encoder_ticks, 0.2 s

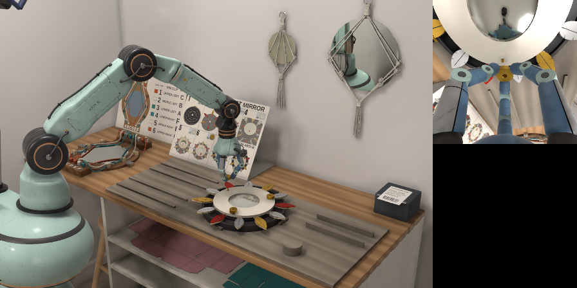R joints 25 40 81 4 52 -163, 509 -254 111, -1 -1 -100, -72 70 0, 21, tips 0 -18 146, 15 9 147, -17 10 146. Torso joints 259. Base. Camera -850 -1347 950, 71 59 -38, 64 -77 -2
2338,2501,2967,2093,2639,188,21,0,-18,146,15,9,147,-17,10,146,259,0,0,2048

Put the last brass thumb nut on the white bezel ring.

2336,2513,2964,2096,2629,187,5,0,-12,143,6,5,143,-8,5,142,259,0,0,2048
